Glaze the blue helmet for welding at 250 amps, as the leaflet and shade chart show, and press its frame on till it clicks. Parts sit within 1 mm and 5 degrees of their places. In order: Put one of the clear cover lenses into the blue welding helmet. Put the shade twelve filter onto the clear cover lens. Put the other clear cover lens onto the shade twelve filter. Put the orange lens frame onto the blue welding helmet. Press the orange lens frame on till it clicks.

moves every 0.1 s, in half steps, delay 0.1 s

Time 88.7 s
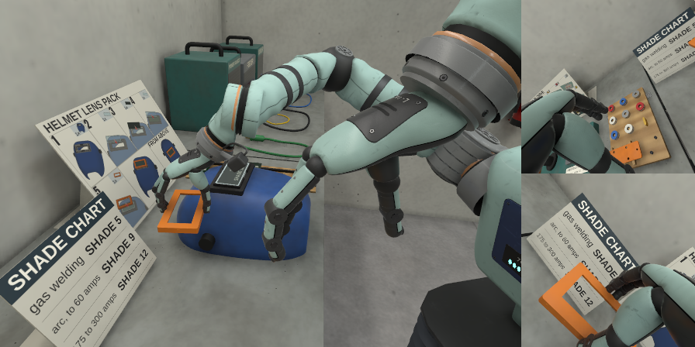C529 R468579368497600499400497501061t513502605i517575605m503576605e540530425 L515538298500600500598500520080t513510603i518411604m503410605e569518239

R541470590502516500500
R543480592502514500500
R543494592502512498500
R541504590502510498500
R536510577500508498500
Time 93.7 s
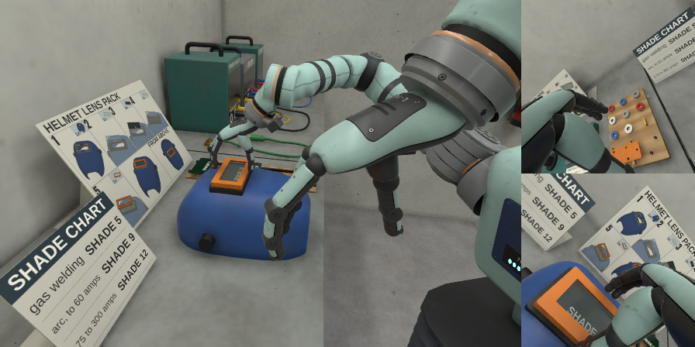C529 R485579406500600500401500516063t513501605i518576605m504577605e566536451 L515538298500600500598500520080t513510603i518411604m503410605e569518239

Rt500504500i500495500m500495500
Rt500503500i500496500m500495500
Rt500503500m500497500
hold
Rt500501500i500498500
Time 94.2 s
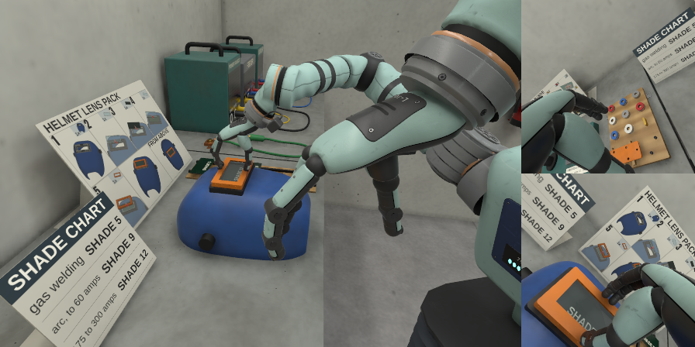C529 R485579406500600500401500516045t513510605i518567605m504567606e566536451 L515538298500600500598500520080t513510603i518411604m503410605e569518239

R502502500t500506499i500495499m500497499
R502508500t500501500i500501500m500500499
R504510497i500502500m500501500
R504514497
R502516500
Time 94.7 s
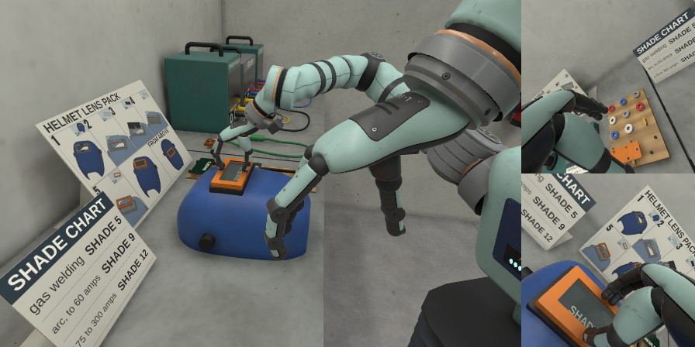C529 R485580406499600500401499516040t513513604i517565605m503567605e566536451 L515538298500600500598500520080t513510603i518411604m503410605e569518239

R500518500t500498500i500502500
R500520500
Rt500497501i500502501
Rt500497501i501503501m500500501
hold
Rt500496501
hold
Rt501495500
hold
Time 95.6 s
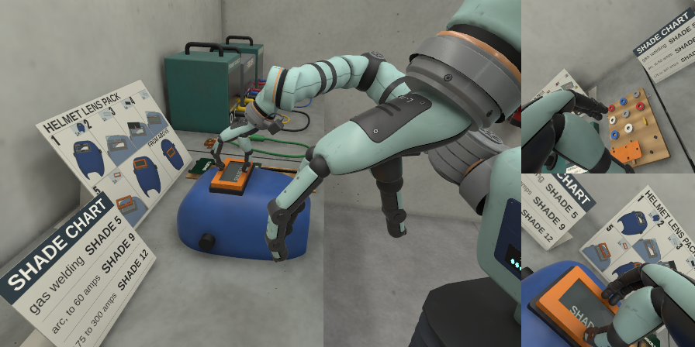C529 R485580406499600500401499516040t512514605i518566605m503567605e565536451 L515538298500600500598500520080t513510603i518411604m503410605e569518239

R498498500500500500500t501492500i501506500m500502501
R500492500t501486500i501513500m500509501
R502482500t500485500i500517499m500516500
R510454498t500486499i499515499m500520499
R516430497t500488498m500516499
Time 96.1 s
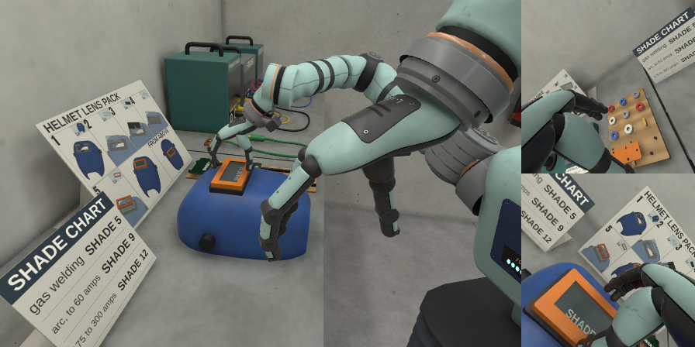C529 R485578406500600499401500516068t513499605i518581605m503578606e566536451 L514538298501600500598500520080t513510603i518411604m503410605e569518239

R526426495i500506499m500509499
R537434491m500503500
R551448489t500498500
R559458489
R557466490
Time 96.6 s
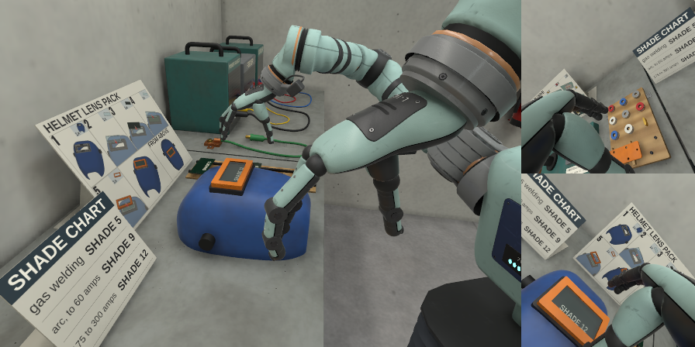C529 R494561404499600499401499516081t513489603i518589604m503590605e569534452 L515538298500600500598500520080t513510603i518411604m503410605e569518239

R549474489
R529484493
hold
hold
hold
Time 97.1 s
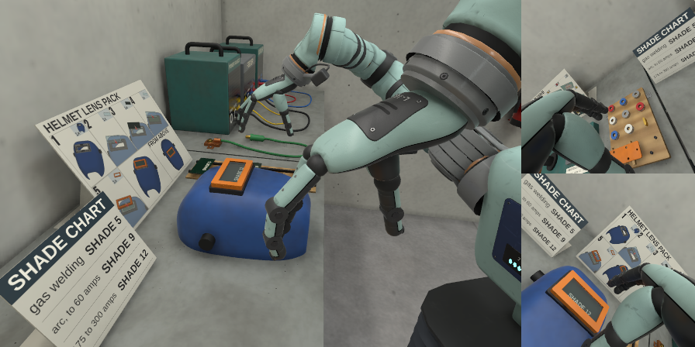C529 R502557403499600500401499516081t513489603i518589604m503590605e573534454 L515538298500600500598500520080t513510603i518411604m503410605e569518239

hold
hold
hold
hold
hold
hold
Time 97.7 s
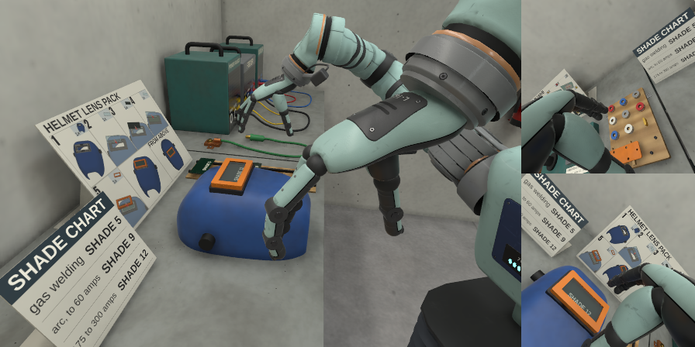C529 R502557403499600500401499516081t513489603i518589604m503590605e573534454 L515538298500600500598500520080t513510603i518411604m503410605e569518239

hold
hold
hold
hold
hold
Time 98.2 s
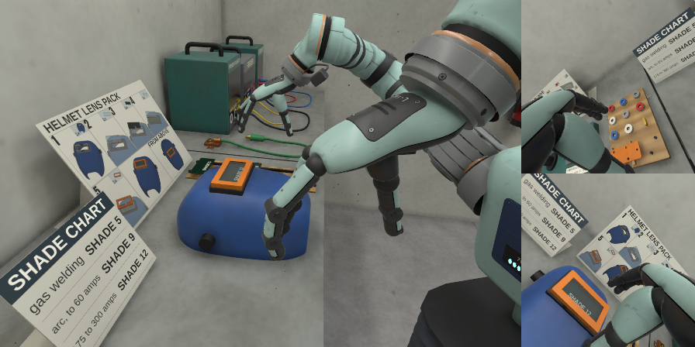C529 R502557403499600500401500516081t513489603i518589604m503590605e573534454 L515538298500600500598500520080t513510603i518411604m503410605e569518239

done
